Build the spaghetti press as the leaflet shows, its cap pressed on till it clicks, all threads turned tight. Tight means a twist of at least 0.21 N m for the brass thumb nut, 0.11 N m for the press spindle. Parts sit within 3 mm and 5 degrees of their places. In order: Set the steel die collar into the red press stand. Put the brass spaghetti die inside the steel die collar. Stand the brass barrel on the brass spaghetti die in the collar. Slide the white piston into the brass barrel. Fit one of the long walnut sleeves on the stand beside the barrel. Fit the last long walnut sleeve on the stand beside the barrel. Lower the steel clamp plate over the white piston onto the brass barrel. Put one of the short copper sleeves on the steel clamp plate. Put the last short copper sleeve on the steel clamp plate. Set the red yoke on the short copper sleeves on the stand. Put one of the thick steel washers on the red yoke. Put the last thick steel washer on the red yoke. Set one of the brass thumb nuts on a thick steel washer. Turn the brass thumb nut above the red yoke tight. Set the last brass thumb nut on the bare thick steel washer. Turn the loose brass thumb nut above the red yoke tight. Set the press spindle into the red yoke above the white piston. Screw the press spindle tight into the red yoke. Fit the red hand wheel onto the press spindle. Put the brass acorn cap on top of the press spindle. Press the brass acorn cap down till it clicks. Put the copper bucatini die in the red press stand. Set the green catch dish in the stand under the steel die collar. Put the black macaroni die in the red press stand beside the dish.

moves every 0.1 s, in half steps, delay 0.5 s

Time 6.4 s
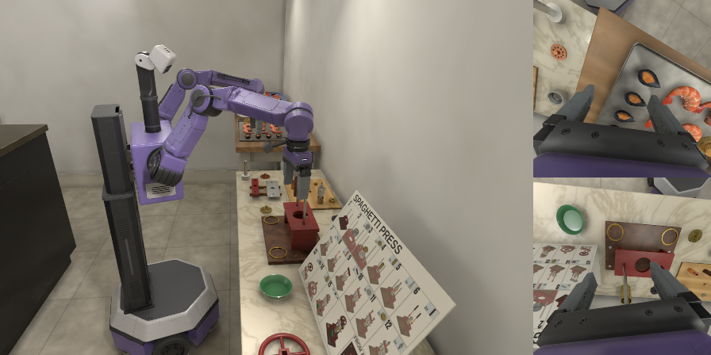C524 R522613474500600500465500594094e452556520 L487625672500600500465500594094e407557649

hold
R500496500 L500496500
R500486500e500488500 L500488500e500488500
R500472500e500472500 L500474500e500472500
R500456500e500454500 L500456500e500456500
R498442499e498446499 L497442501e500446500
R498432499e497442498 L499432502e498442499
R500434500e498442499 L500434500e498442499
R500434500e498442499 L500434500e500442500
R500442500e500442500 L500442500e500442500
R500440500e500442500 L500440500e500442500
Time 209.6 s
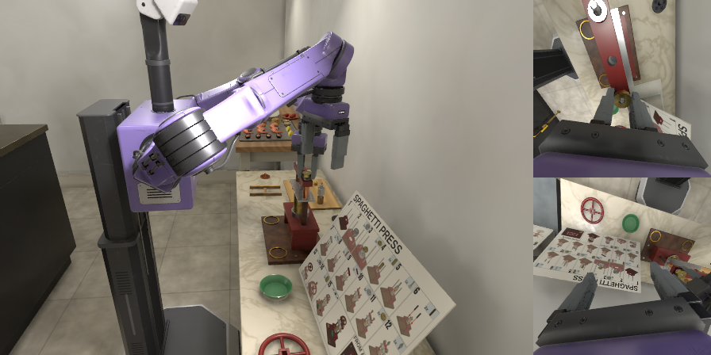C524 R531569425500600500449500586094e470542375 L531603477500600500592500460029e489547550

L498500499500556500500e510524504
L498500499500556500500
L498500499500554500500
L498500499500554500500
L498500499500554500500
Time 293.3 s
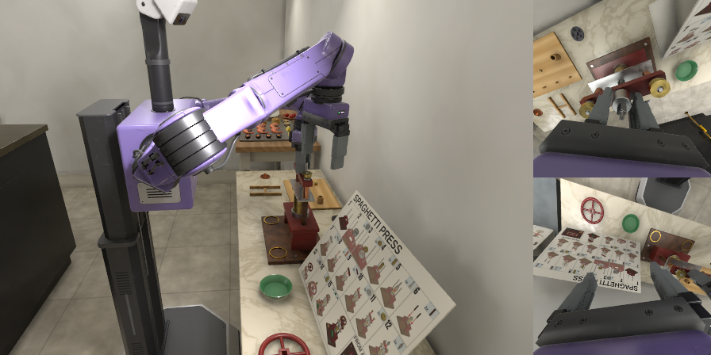C524 R531569425500600500449500586094e470542374 L529603492500600500484500401038e492560567

L500500500500360500500e479446489
L499498502500360500500
L499498502499358502500
L500498500500358500500e474448481
L500500500500358500500
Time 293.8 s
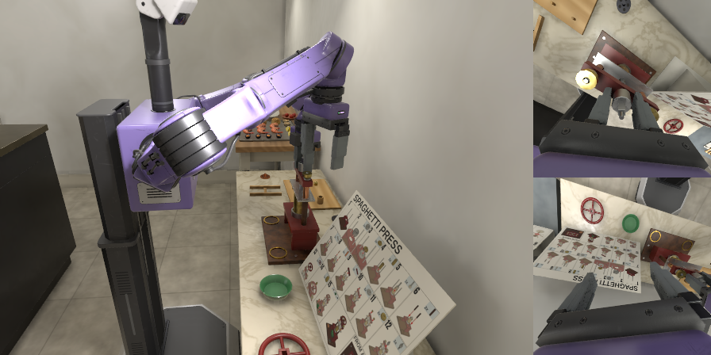C524 R531569425500600500449500586094e470542374 L529603492500600500565500424038e488549566

L500500500500358500500
L500500500500358500500e470452472
L500498500500358500500
L500498500500360500500
L502498501500360500500e467458463
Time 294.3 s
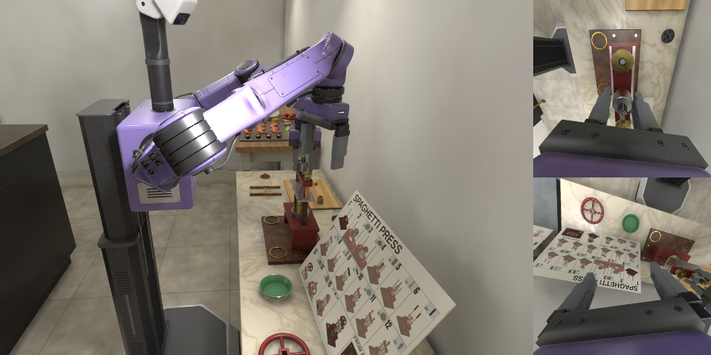C524 R531569425500600500449500586094e470542374 L529603492500600500600500510038e484538562

L500500500500362500500
L500500500500380500500
L499500502500412500462
L499500502500482500500e497496501
L500500500498554499500
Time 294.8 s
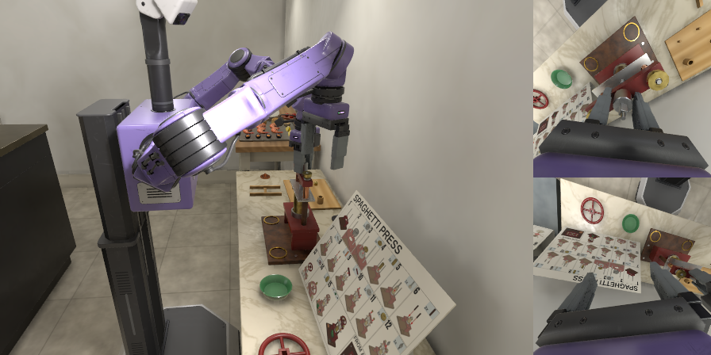C524 R531569425500600500449500586094e470542374 L529603492500600500549500587038e477528555

L500500500498608499500
L500500500498632499500e535540543
L500500500500640500500
L500500500500642500500e536550541
L498500499500642500500
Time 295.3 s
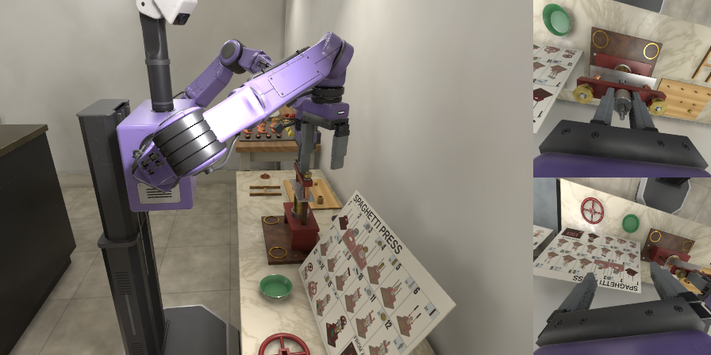C524 R531569425500600500449500586094e470542374 L529603492500600500496500600029e474525552

L498500499500640500500
L498500499500640500500e530554531
L498500499500636500500
L498500499500620500500
L500500500500598500500
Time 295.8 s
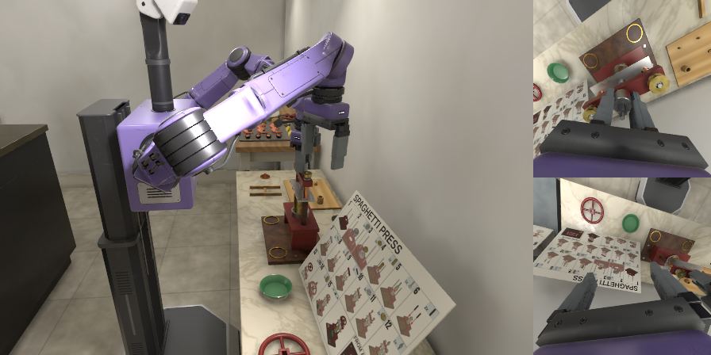C524 R531569425500600500449500586094e470542374 L529603492500600500571500570029e481533559

L500500500500578500500
L498500499500566500500e514530508
L498500499500560500500
L498498499500556500500
L498498499500556500500
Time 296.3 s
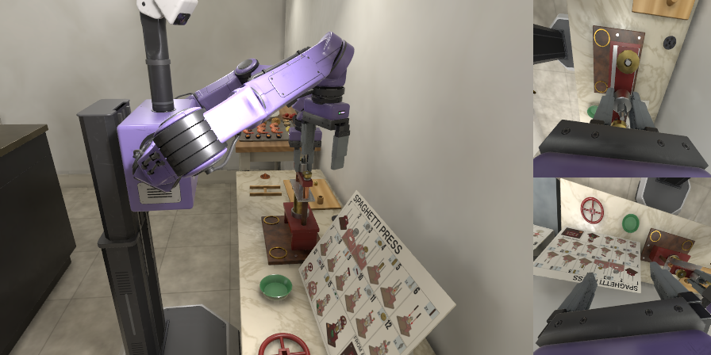C524 R531569425500600500449500586094e470542374 L529604492500600500598500481029e486542564

L498498499500556500500
L498500499500556500500
L498500499500556500500e510526504
L500500500500556500500
L500500500500556500500
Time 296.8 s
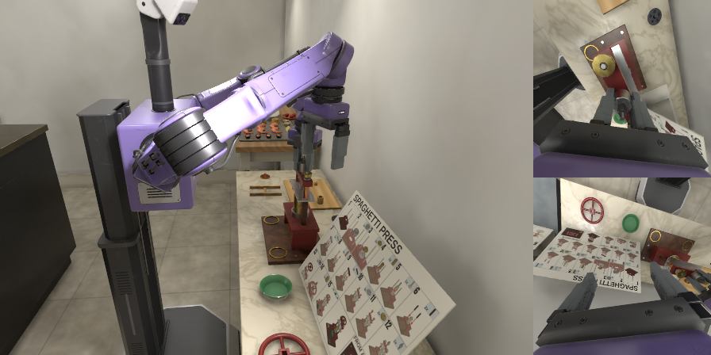C524 R531569425500600500449500586094e470542374 L529604492500600500584500446029e488547566

L500500500500556500500
L500500500500554500500
L500498500500554500500e508524503
L498498499500556500500
L498498499500556500500
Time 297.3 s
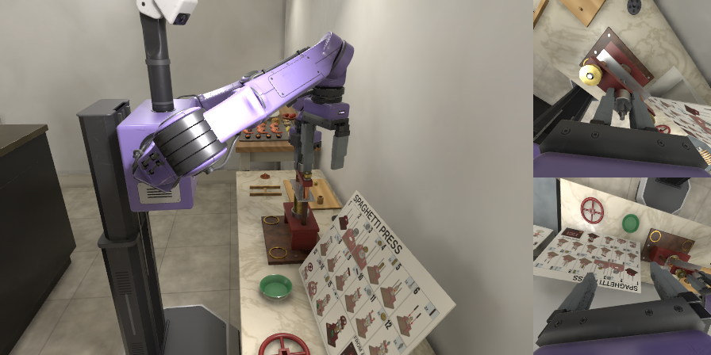C524 R531569425500600500449500586094e470542374 L529604492500600500557500418029e489552566

L498498499500556500500
L498498499500556500500
L500498500500556500500e507524497
L500498500500556500500
L500498500500556500500
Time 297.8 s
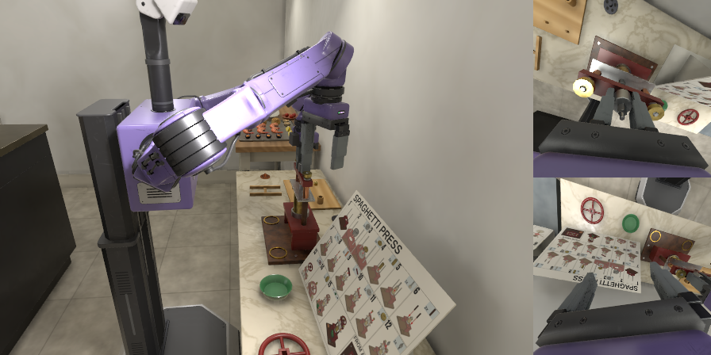C524 R531569425500600500449500586094e470542374 L529604492500600500523500403029e491556567

L500498500500556500500
L500498500500554500500e504526500
L500498500500544500500
L500498500500534500500
L500500500500500500500
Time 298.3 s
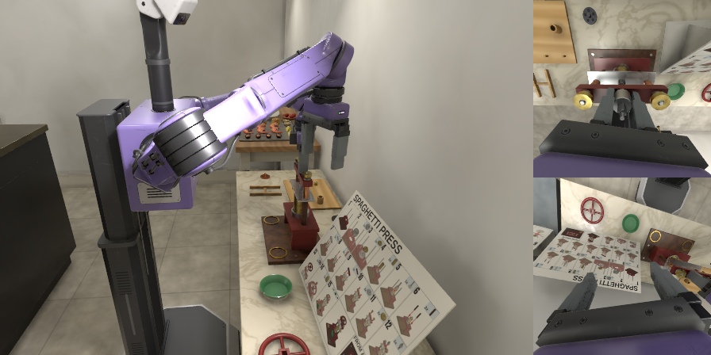C524 R531569425500600500449500586094e470542374 L529604492500600500485500401029e492560567

hold
hold
hold
hold
L500500500500500500500
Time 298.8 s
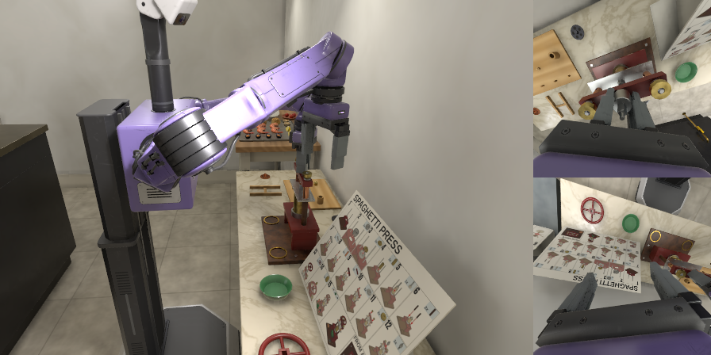C524 R531569425500600500449500586094e470542374 L529604492500600500455500411029e493564567

L500500500500510500500
L500500500500520500500
L500500500500520500500
hold
hold
L500500500500504500500
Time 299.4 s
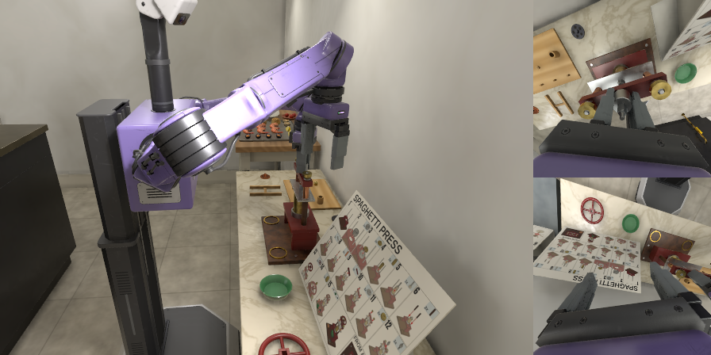C524 R531569425500600500449500586094e470542374 L529604492500600500460500408029e492563567

hold
hold
hold
R497500493500496500500 L500500500500502500510
R494506487500490500494 L500496500500502500509
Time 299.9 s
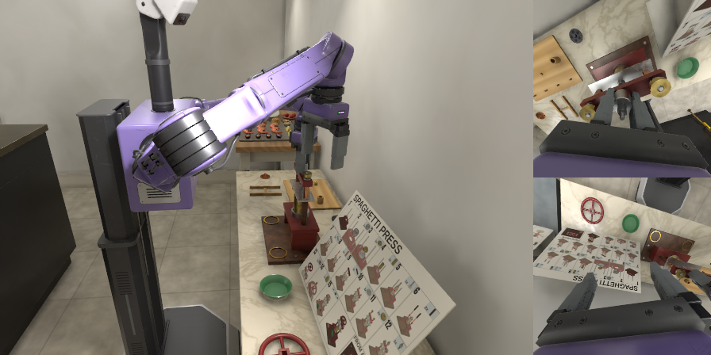C524 R531569425500600500449500586094e470542374 L529604492500600500452500412029e493564567

R488534471500480500500 L500484500
R482568458500470500494 L498464499500496500500
R477600443500462500500 L498436499500482500500e491452492
R474616436500458500495 L500412500500462500500e486434489
R472624435500456500500 L502402508500444500500e479422492
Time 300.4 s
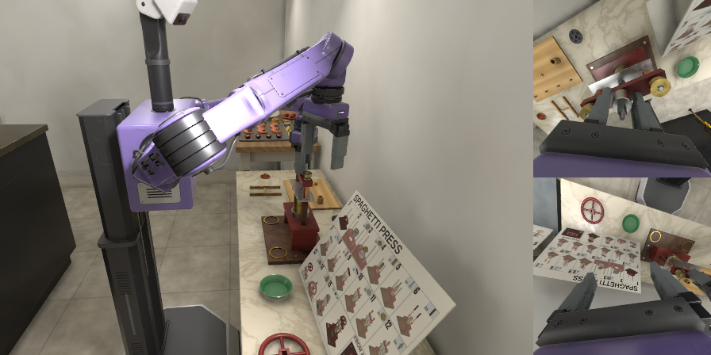C524 R530569424500600500447500585088e469543374 L529604492500600500451500413038e493564567

R472626435500456500494 L503412521500430500500e474422500
R471626437500454500500 L510450544500422500500e473444524
R471626437500454500495 L518494570500418500500e478472547
R471626437499454502500 L524536590500418500500e481498568
R471628437499454502494 L528560602500418500500e482514578
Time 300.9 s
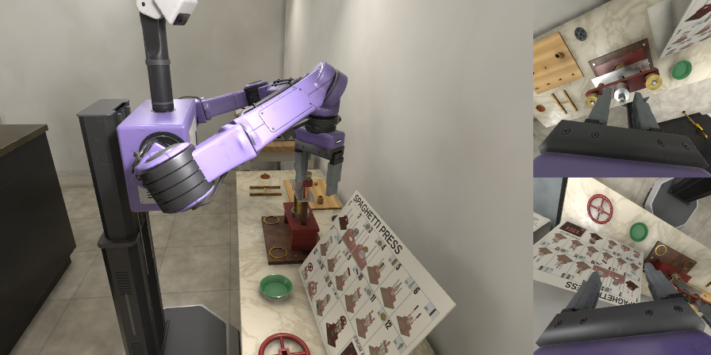C524 R526586414500600500429500570077e464558365 L529592492500600500465500406038e491555565

R472628435499454502500 L529572608500420500500
R470628434500454500495 L530576611500420500500
R470626434500454500500 L528578610500420500500
R470626434500454500494 L528576610502418501500e476528565
R472626435500454500500 L529576612502418501500
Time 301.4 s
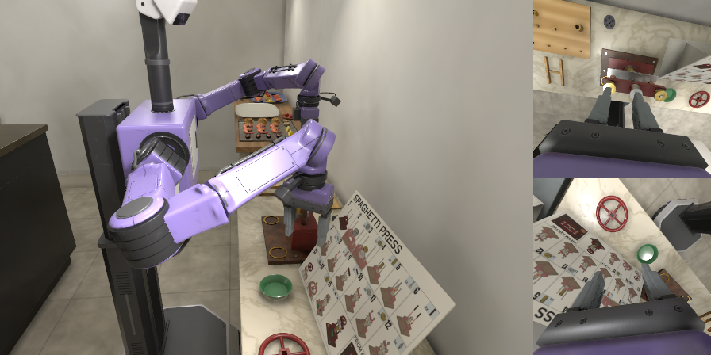C524 R520614400500600500409500542060e451576359 L533591507500600500524500403038e486549574

R472626435498456499495 L529576612502418501500
R474620439498456499500 L529578612500420500500
R476612445498460499500 L528576610500420500500
R481592460500470500500 L528576610500420500500e475528543
R488570474500482500500 L530576611501418498500e479528537
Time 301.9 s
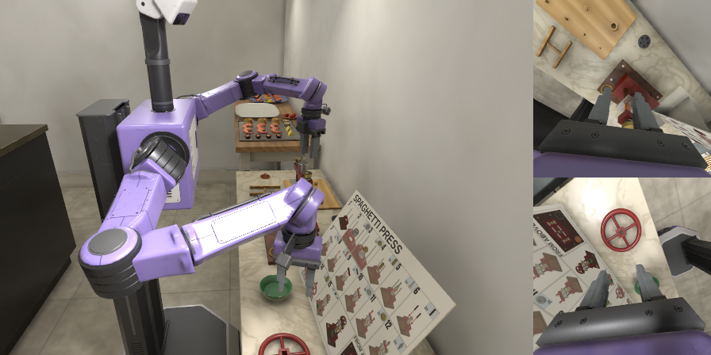C524 R515637388499600501401499515049e437590358 L538605527500600500568500426038e481554588

R494542487 L530578611501418498500e482532533
R499522494 L530578611500418500500e486530526
L530576611500420500500e489530521
R500502500 L528576610500420500500e491532518
L528576610501420498500
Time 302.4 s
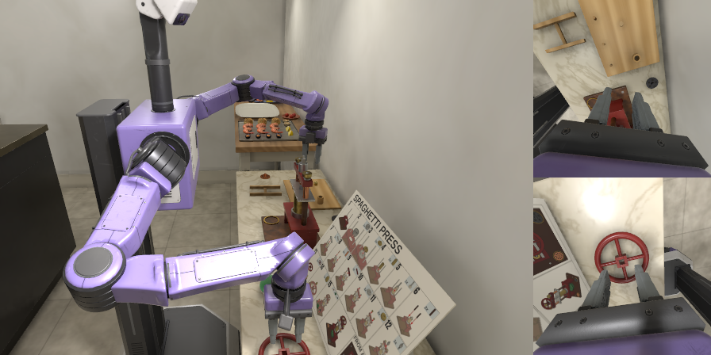C524 R511658378499600501400499491044e429598361 L544620548500600500596500473038e476559598

L528576610501418498500
L530576611501418498500
L528576610500418500500
L527572604500424500500
L524568593500430500500
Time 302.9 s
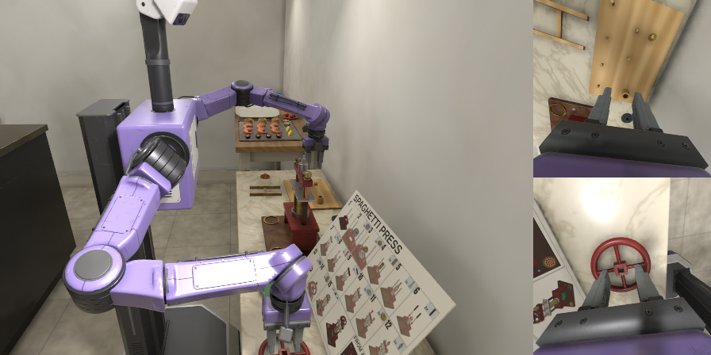C524 R511661378499600500401499490044e429599362 L550637572500600500594500534038e474565602

L519560568503450499500e515540488
L513550543501468498500e511536490
L506534520e506524494
hold
hold
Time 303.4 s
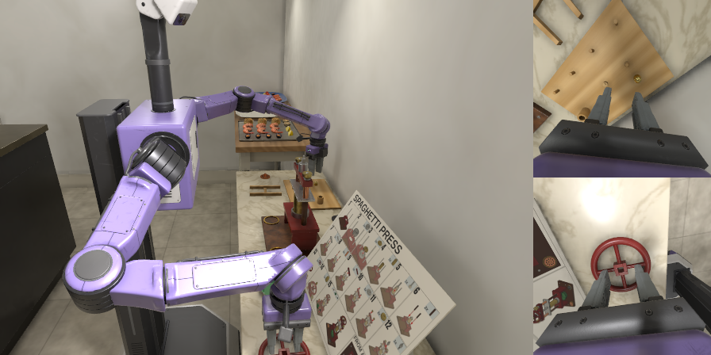C524 R511661378499600500401499490044e429599362 L555650591499600499567501574038e476571601

hold
hold
R500508500500498500500
R501518498498496499500
R501524498e500512504
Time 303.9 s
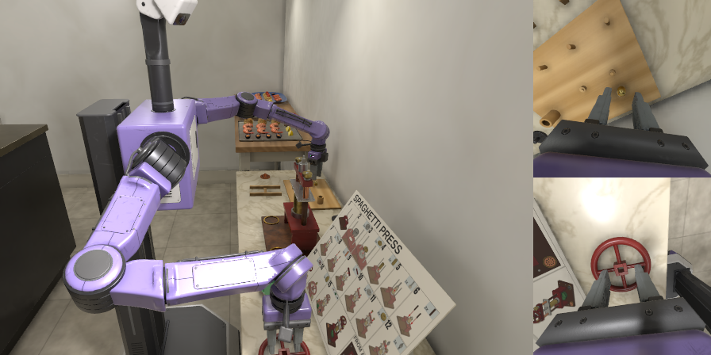C524 R511661378499600500401499490044e429599362 L557657597500600500556500583038e477576600

R501526498498496499500
R500520500
R502514501
hold
hold
hold
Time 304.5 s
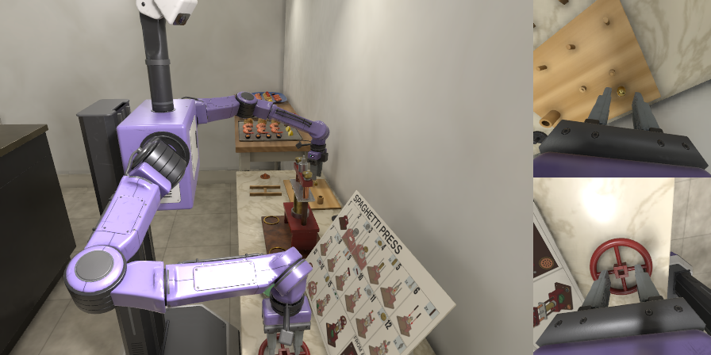C524 R511664377500600500401500488044e429600362 L557657597500600500556500583038e477576600

R498500499502500501460
R498500499502500501460
R498500499500500500474
hold
hold
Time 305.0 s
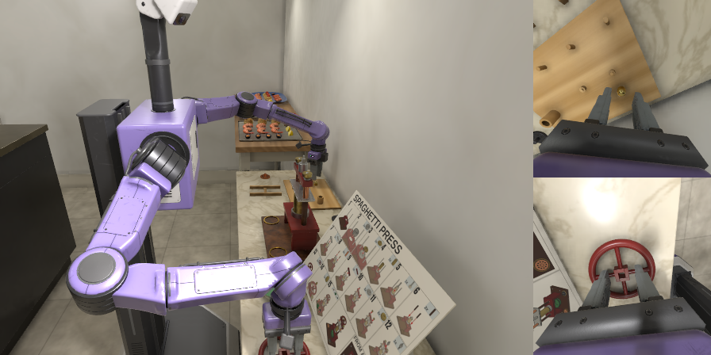C524 R511665377500600499401500487044e429601362 L557657597500600500556500583038e477576600

R500500500
hold
hold
R499484502
R501466506
